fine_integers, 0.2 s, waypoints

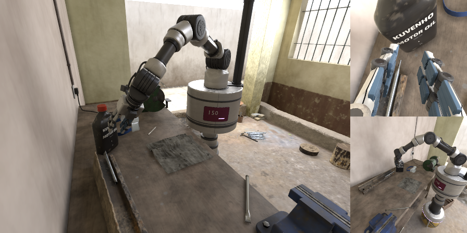R 476 -466 1043, -24 -56 -79, -52 76 -39, 39. Camera 1143 -194 1392, -91 -4 -41, -5 100 2
47572,-46605,104251,6350,-25752,7233,3950

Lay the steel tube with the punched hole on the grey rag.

49419,-47946,101551,6159,-25931,7425,3952
